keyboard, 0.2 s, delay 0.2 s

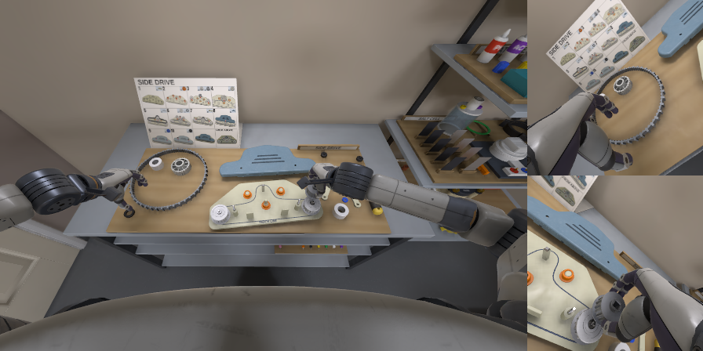R 173 550 342, 0 100 0, -6 0 100, 42, tips 15 18 124, 24 75 125, 6 75 125, -10 43 56, -22 42 51. L -400 525 301, 0 100 1, -10 0 -100, 72, tips 15 -4 124, 24 -90 126, 7 -90 126, -10 -40 66, -21 -39 59. Base. Head 0 54. Camera 675, 0 81 58, 100 0 0

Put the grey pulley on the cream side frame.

R> a41 r5 w17 q4 x15
